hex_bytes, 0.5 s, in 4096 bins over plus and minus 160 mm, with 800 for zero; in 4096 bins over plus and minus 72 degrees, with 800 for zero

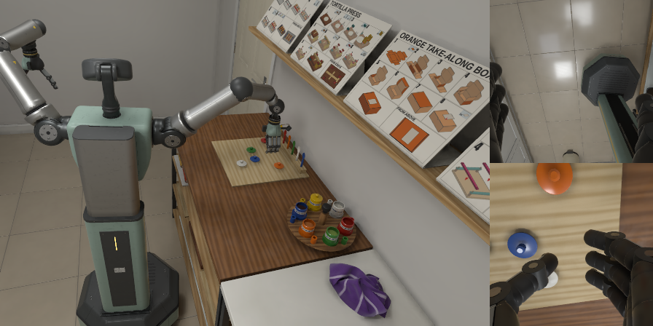R 244 957 1496, 1 100 -7, 29 -7 -96, 27, tips 0 -23 145, 23 21 146, 0 22 146, -23 21 146. L -924 785 1587, 0 100 0, 99 0 15, 126, tips 0 76 145, 23 -74 147, 0 -74 147, -23 -74 147. Base. Camera 1104, 7 58 81, 99 -12 0

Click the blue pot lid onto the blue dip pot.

6A23E5A0080680D83AC978008008008008008008008008008008008007FF7FA802800800800000800800800800800800800800800800800800800800800
